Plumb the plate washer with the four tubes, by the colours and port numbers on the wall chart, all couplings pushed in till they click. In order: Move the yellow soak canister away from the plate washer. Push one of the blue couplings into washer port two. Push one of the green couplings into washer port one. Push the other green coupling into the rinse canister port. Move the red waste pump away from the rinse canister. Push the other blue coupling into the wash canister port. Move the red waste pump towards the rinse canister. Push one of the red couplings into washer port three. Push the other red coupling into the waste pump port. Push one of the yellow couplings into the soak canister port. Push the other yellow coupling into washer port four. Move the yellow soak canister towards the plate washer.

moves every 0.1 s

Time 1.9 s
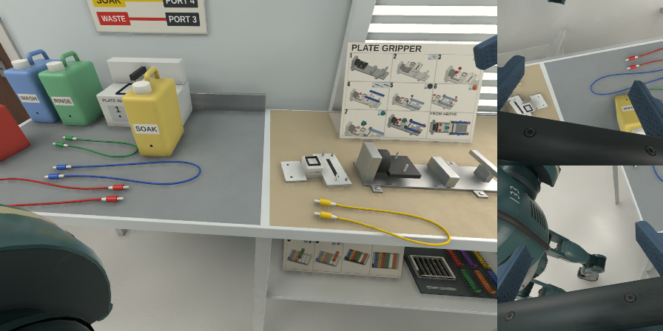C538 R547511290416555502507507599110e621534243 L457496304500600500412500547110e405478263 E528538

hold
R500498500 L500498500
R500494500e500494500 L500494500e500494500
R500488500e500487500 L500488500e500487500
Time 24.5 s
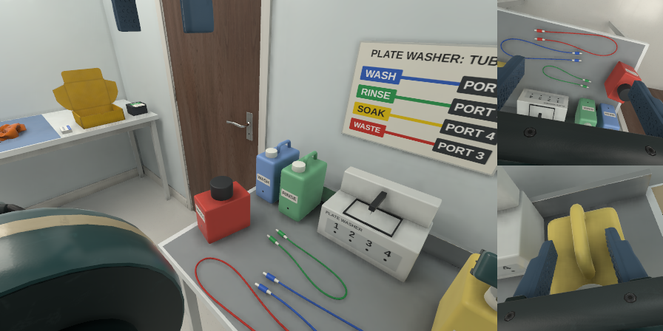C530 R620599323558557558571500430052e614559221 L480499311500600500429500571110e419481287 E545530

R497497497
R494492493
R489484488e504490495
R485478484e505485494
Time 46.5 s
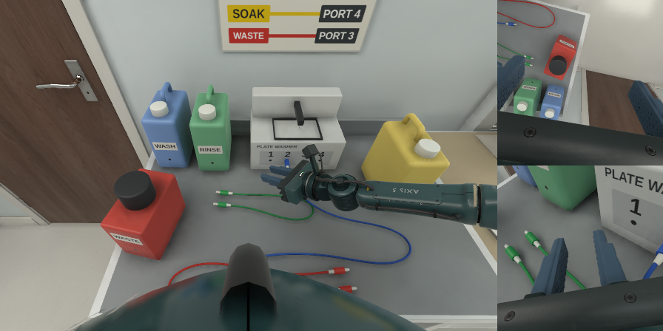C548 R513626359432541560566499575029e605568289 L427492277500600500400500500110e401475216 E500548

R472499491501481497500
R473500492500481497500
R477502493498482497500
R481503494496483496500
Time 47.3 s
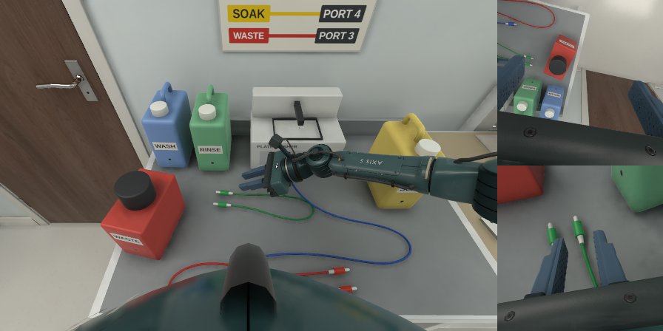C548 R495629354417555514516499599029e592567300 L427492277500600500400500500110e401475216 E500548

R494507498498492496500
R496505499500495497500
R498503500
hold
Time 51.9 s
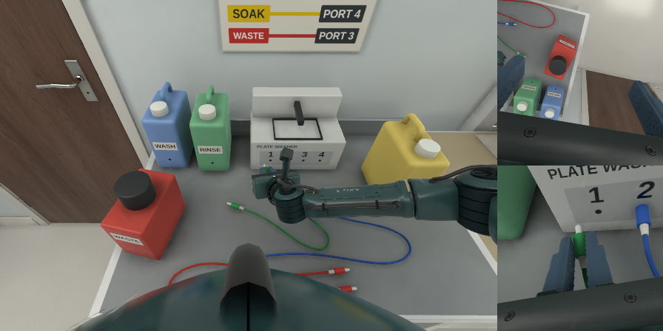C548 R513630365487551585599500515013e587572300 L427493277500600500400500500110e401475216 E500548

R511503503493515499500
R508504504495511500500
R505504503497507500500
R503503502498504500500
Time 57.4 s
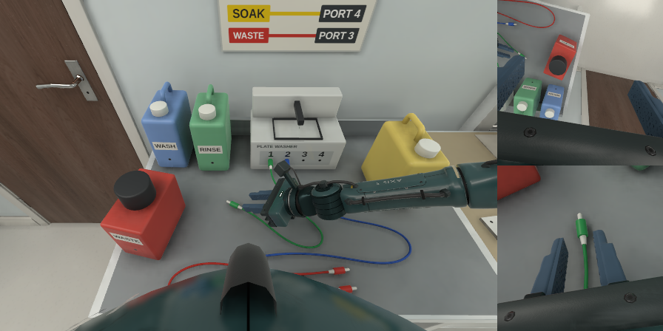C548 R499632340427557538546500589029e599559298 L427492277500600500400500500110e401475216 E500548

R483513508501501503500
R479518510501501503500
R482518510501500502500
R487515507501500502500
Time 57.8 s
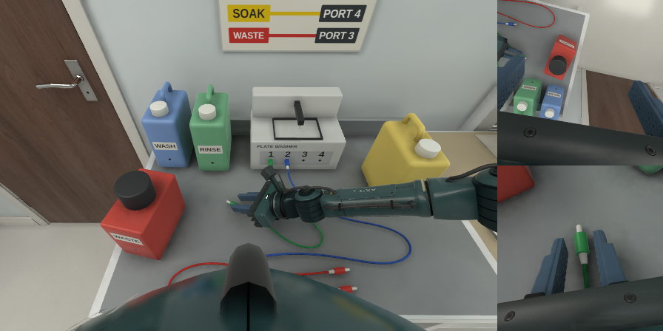C548 R491639344425554539546500589029e592569298 L427492277500600500400500500110e401475216 E500548

R493511504
R497506501
R499502501
hold
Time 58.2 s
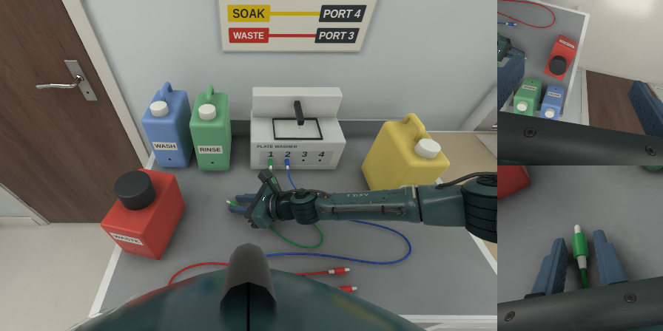C548 R490642345425553539546501589029e590573297 L427492277500600500400500500110e401475216 E500548

R500500500
R500500499500500500472
hold
hold
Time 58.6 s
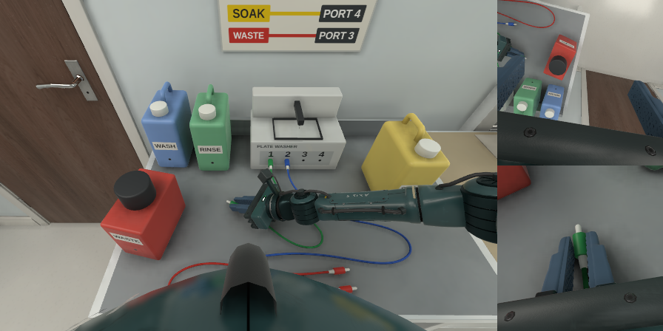C548 R490642345425553539546501589015e590573297 L427492277500600500400500500110e401475216 E500548

hold
R500499501
R500496501
R500492500500501500500
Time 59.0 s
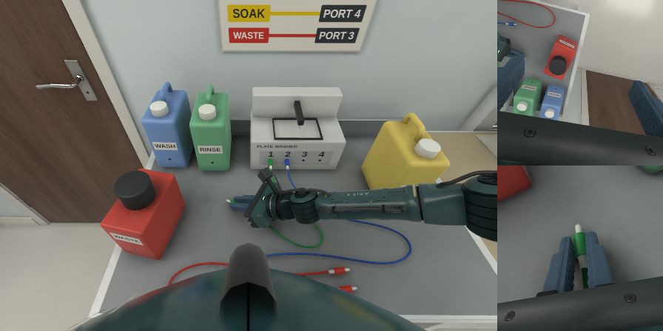C548 R490641345425553539547500588014e590573298 L427492277500600500400500500110e401475216 E500548

R499486501499504500500
R498482502498506501500
R497482504496510503500
R495483505495514504500
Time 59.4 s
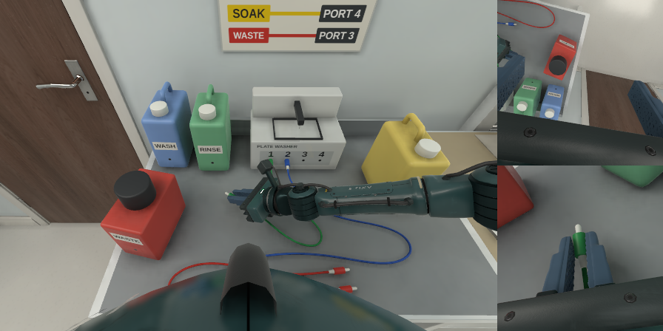C548 R489633346429553546557506582014e591569299 L427492277500600500400500500110e401475216 E500548

R492486507495516504500
R490488509494517505500
R489491510494517505500
R489493511495517505500
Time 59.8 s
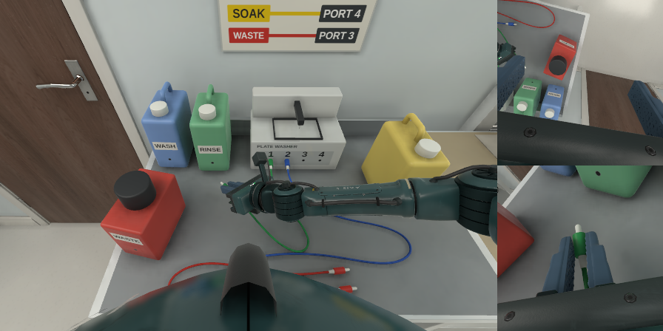C548 R485629350438552559575517564014e587572299 L427492277500600500400500500110e401475216 E500548

R487495512496517505500
R487497512495517506500
R487498512495517506500
R488499513496517506500
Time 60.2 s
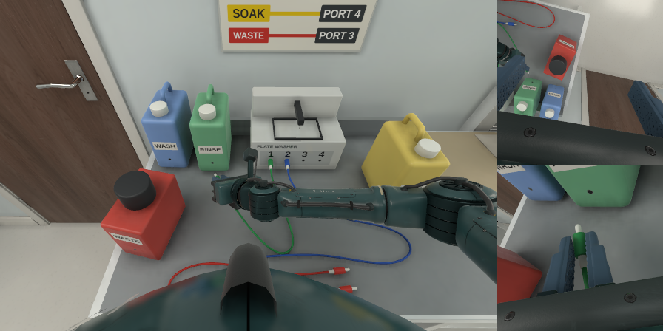C548 R480627355449552568586527544014e578579299 L427492277500600500400500500110e401475216 E500548

R488501512497517506500
R489502512497517507500
R491504512497517507500
R493505511497517507500
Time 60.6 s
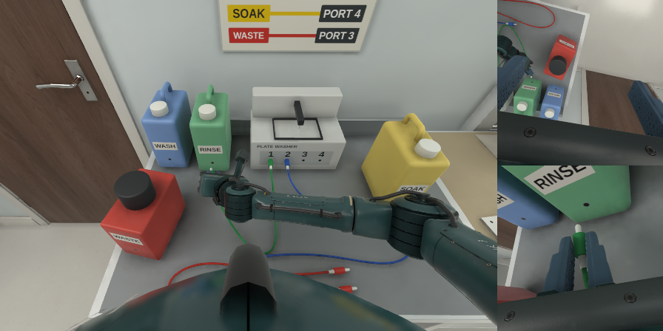C548 R475629361464551578591539516014e566586297 L427492277500600500400500500110e401475216 E500548

R494506510498515506500
R496507508498512505500
R498506506499508503500
R500504504500505502500
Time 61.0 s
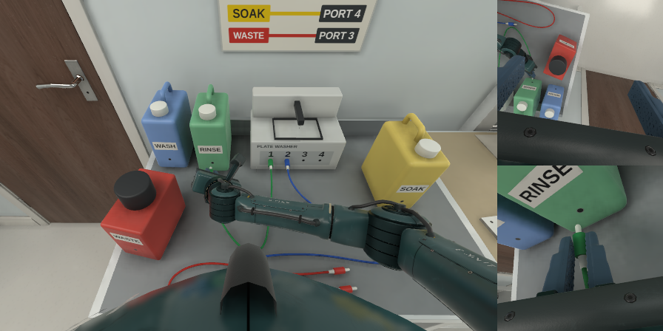C548 R473631364474551582589545501014e558589295 L427492277500600500400500500110e401475216 E500548

R500502502
hold
hold
R500501503499500500500
R500502506499501500500
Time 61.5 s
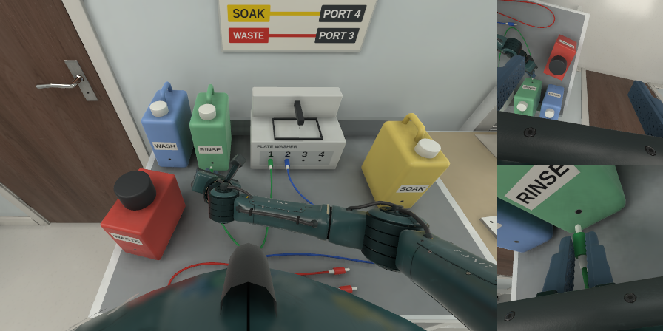C548 R473632365474551582589545499014e557590294 L427492277500600500400500500110e401475216 E500548

R500502510
R500502512
R501501513
R500500512
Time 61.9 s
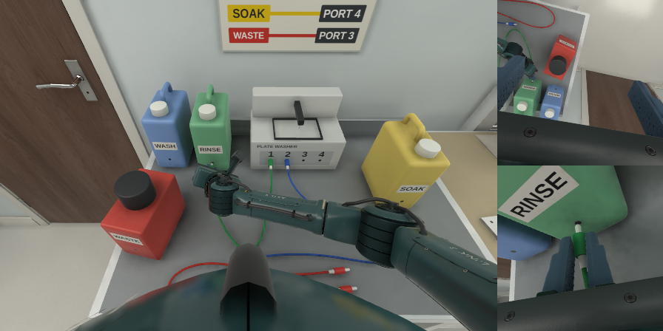C548 R473633370475552582589545498014e554589295 L427492277500600500400500500110e401475216 E500548

R500500512
R500500514
R500500514
R500500514
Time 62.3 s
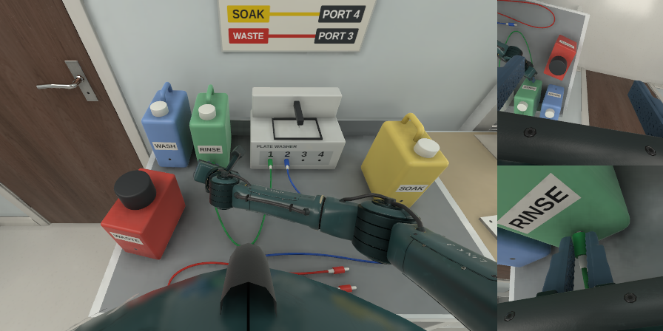C548 R473633373475552581589545498014e553587297 L427492277500600501400500500110e401475217 E500548

hold
R500500508
R500500504
R500500499501501500500
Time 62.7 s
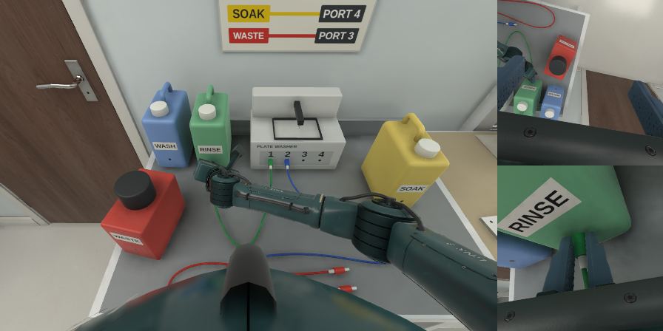C548 R473633373475552581589545498014e553587296 L427492277500600500400500500110e401475216 E500548

R500500498
hold
hold
R500500499500500500515
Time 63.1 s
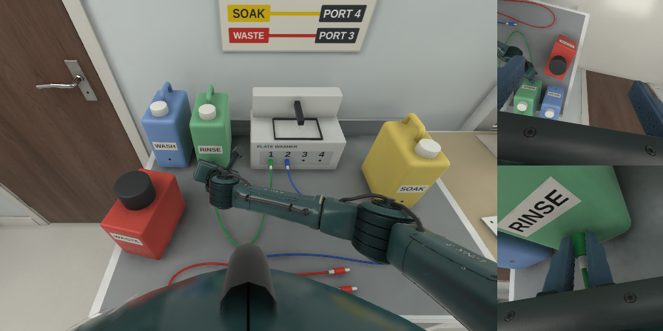C548 R474633373475552582589545498014e553588296 L427492277500600500400500500110e401475216 E500548

R500499500
R502496498
R504492495501500500540
R504486487501498498540
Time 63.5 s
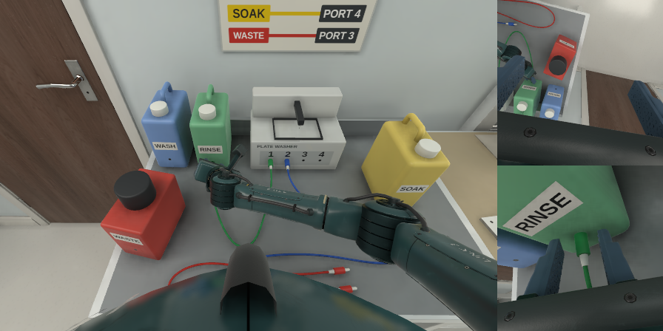C548 R475630371475551582589545499042e555588296 L427492277500600500400500500110e401475216 E500548

R503480480501496496540
R502475474502493493540
R499473470503490491540
R496473469503487490536
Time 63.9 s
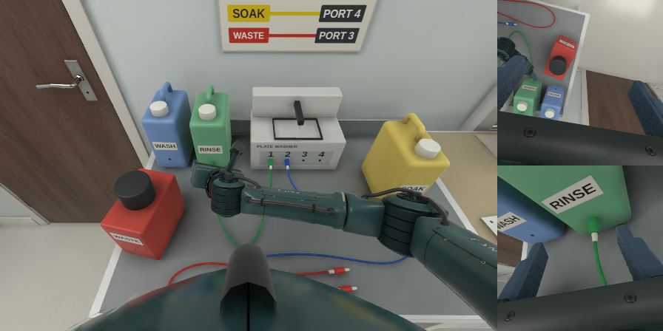C548 R474619359471552580593535512078e563585298 L427492277500600500400500500110e401475216 E500548

R494473470504485490500
R492474471505484491500
R491475473505483492500
R490474473504483492500
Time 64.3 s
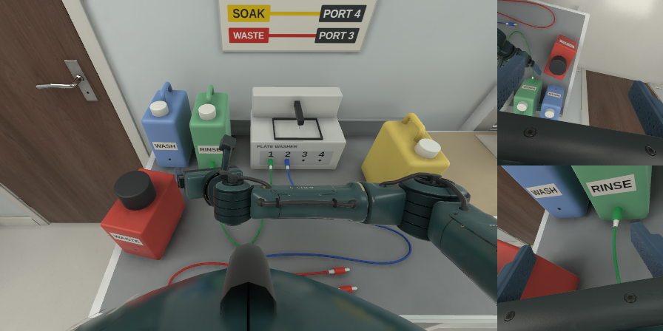C548 R471608347458551575591521536100e568579301 L427492277500600500400500500110e401475216 E500548

R490474474503483492500
R489475473502482492500
R488475474502482493500
R488477475502482494500
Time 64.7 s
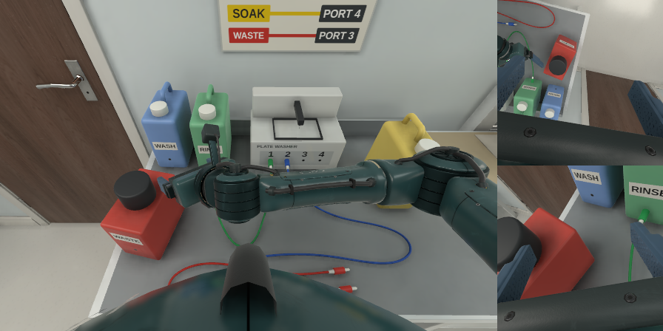C548 R466597335445554564580510560100e571569306 L427492277500600500400500500110e401475216 E500548

R488480476501482494500
R488483478501482495500
R487486480501481496500
R488491484501481497500
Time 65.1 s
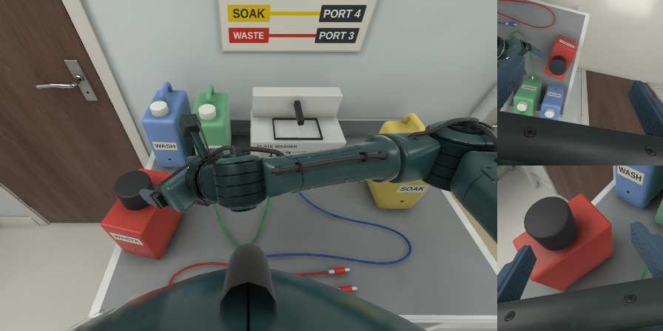C548 R460590326433557548560503580100e571559310 L427492277500600500400500500110e401475216 E500548

R489494487501482498500
R490497491501484499500
R491501494501486500500
R493503496501490500500
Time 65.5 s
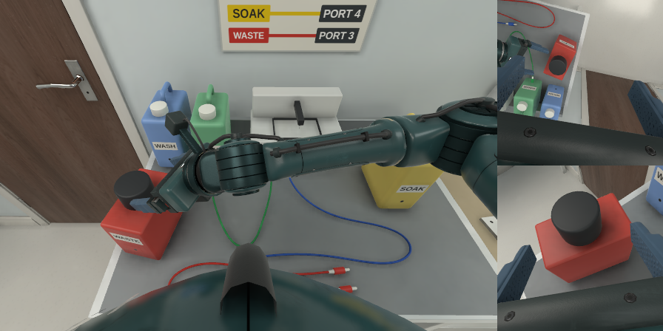C548 R456589322425557533541501591100e572553312 L427492277500600500400500500110e401475216 E500548

R495502498501494500500
hold
R499501500
hold
hold
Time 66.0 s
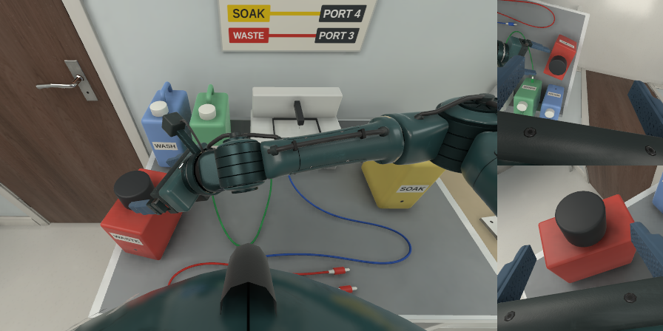C548 R455590322424557531537500593100e571552312 L427492277500600500400500500110e401475216 E500548

R497503501
R494506503
R489511505500501500500
R484515507500502500500
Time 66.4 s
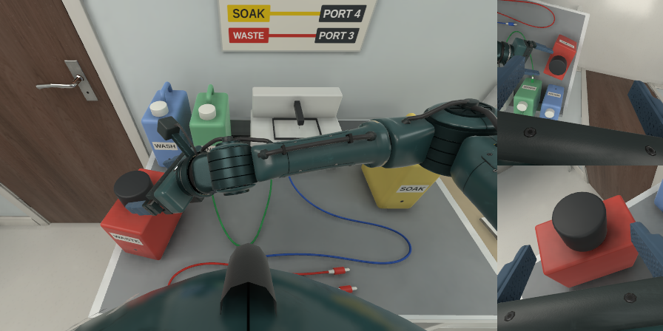C548 R451593324424557531538500592100e569553312 L427492277500600500400500500110e401475216 E500548

R482517508
R483516508500501500500
R484514507
R484512506
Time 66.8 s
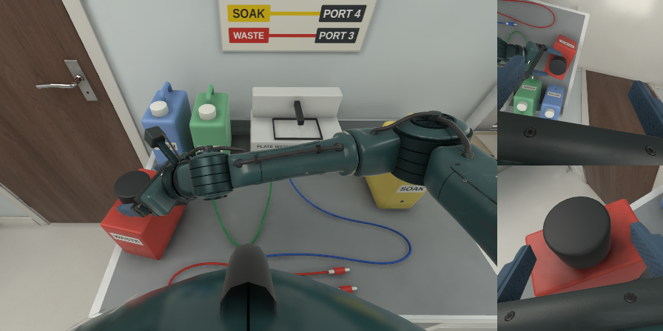C548 R444600327425557532539500592100e561558312 L427492277500600500400500500110e401475216 E500548

R485511506
R487510506
R491507504
R494504502
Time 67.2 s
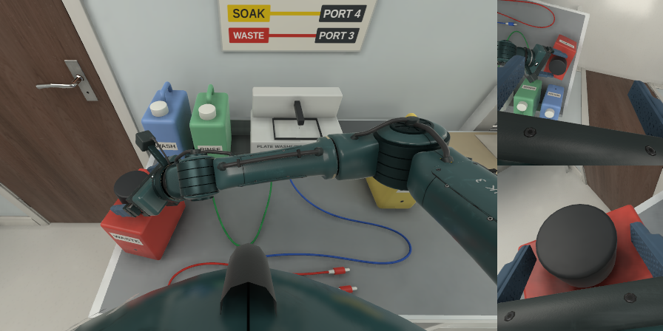C548 R439604329425557532539500592100e555560311 L427492277500600500400500500110e401475216 E500548

R497502501
hold
hold
R501500500500500500460
R500500500500500500460
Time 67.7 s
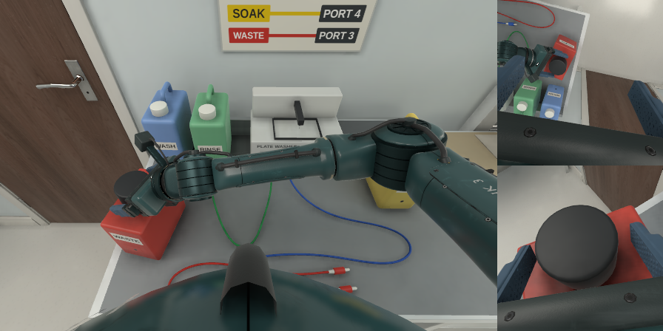C548 R438604329425557532539500592095e554560311 L427492277500600500400500500110e401475216 E500548

R500500500500500500460
R500500500500500500460
R500500500500500500460
R500500500500500500460
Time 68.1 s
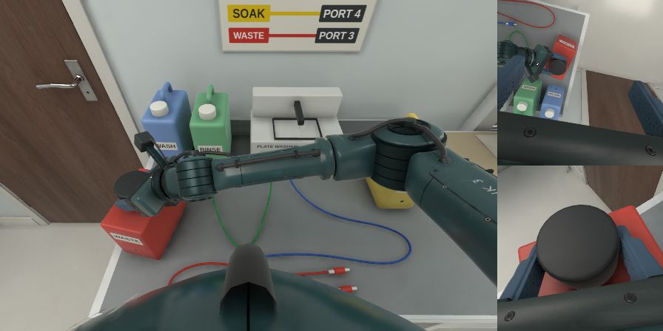C548 R438604329424557532539500592071e554560311 L427492277500600500400500500110e401475216 E500548

R500500501500500500490
R500500501500500500490
R500500501500500500490
R500499501
R500497501
R501493501e501499500
R501489501
R500485501
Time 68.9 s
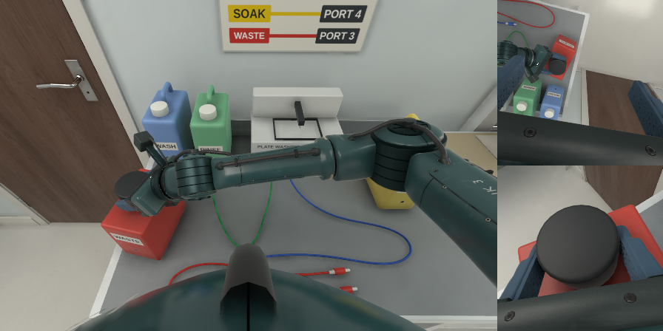C548 R439604329426559532539500592071e554560311 L427493277500600500400500500110e402475216 E500548

R500482501
R500480501
R499479500
hold
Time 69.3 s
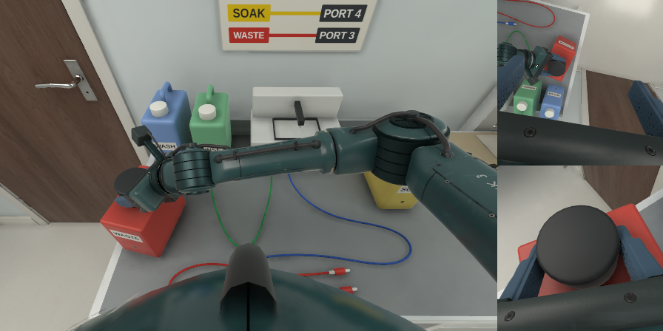C549 R439602329426560532540500592071e554558311 L427493277500600500400500500110e401475216 E500548

R501479496
hold
hold
R501489495502501502500
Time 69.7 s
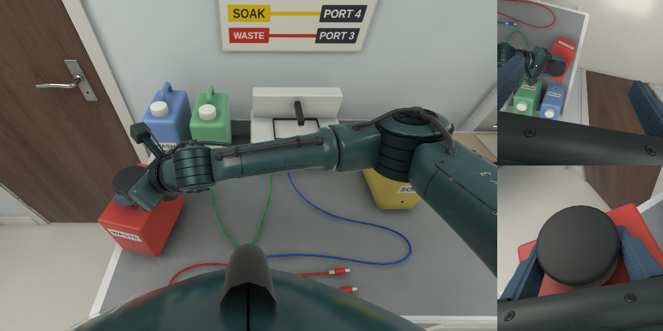C548 R439600329426559532540500592071e554556312 L427493277500600500400500500110e401475216 E500548

R500488490501502503500
R500488482500503503500
R501488476501503503500
R502488470501504503500
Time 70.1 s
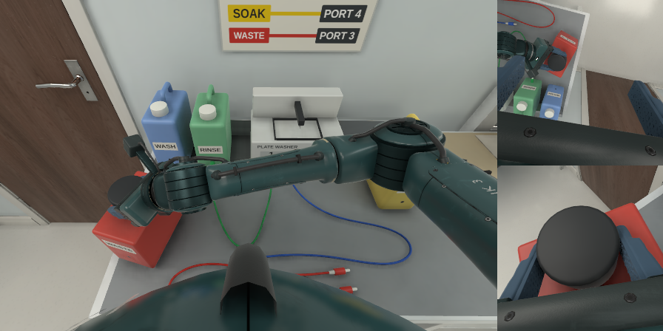C548 R440600321428560536544499590071e554560311 L427493277500600500400500500110e401475216 E500548

R502488467501505503500
R502489467501505504500
R502493470501505504500e493522491
R502496477501504503500e494520491
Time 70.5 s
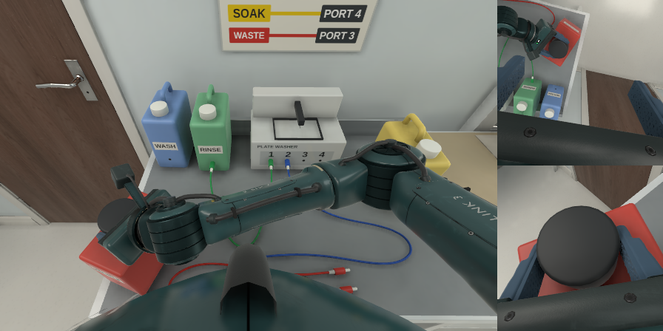C548 R440601308431560542552500585071e550567308 L427492277500600500400500500110e401475216 E500548

R501498483501502503500e495514493
R501498491502501503500e497508495
R501499495e500506497
R501497499e501502499
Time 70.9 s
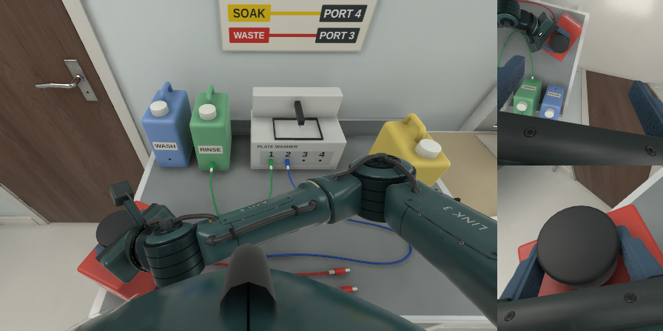C548 R440604305431559543553500585071e549572305 L427492277500600500400500500110e402475216 E500548

R500503500501500502529e501501499
hold
hold
hold
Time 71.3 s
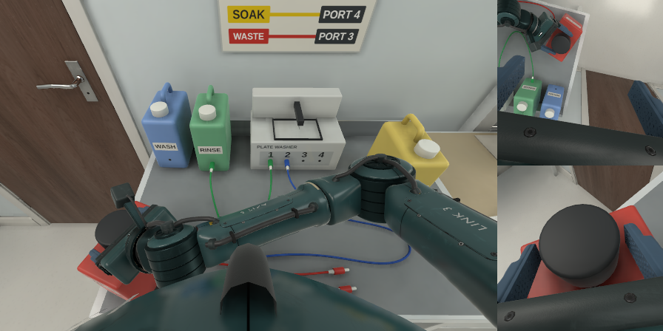C548 R439604305430557544553500585089e548572306 L427493277500600500400500500110e401475216 E500548

hold
hold
R501501499
R504497498
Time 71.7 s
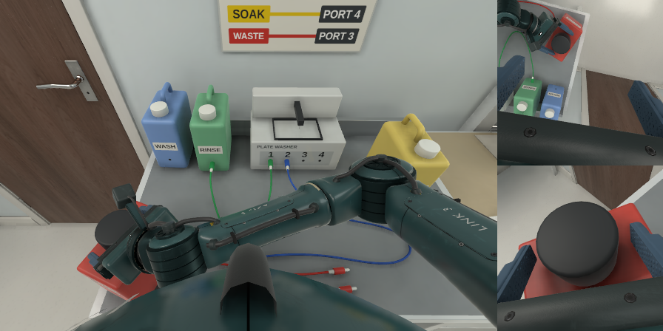C548 R440605305430557543553500585100e549573306 L427493277500600500400500500110e401475216 E500548

R508492496
R514485492
R519478488
R522475487
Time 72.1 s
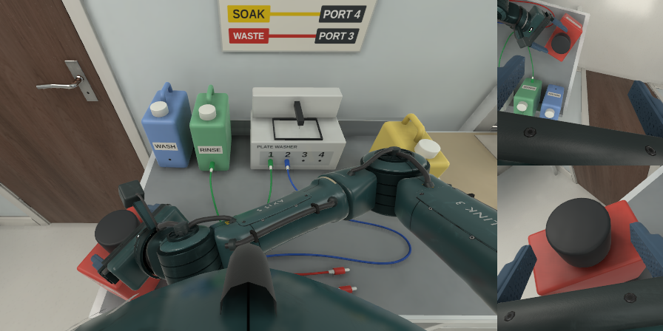C548 R447597301430557543553500585100e553570307 L427493277500600500400500500110e401475216 E500548

R521476487
R515482490
R509489494
R504495498
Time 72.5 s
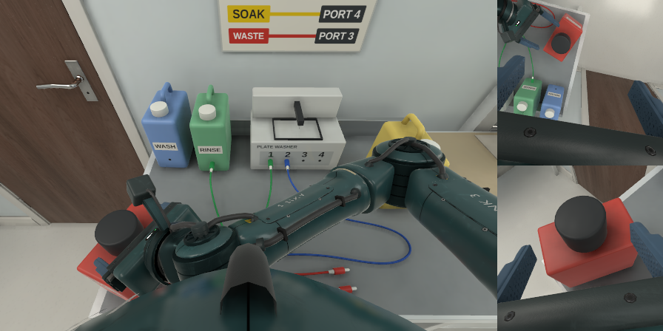C548 R453590297430557544553500585100e556567309 L427493277500600500400500500110e401475216 E500548

hold
R500500499
R500500499
R501500500
R503498503499501501500
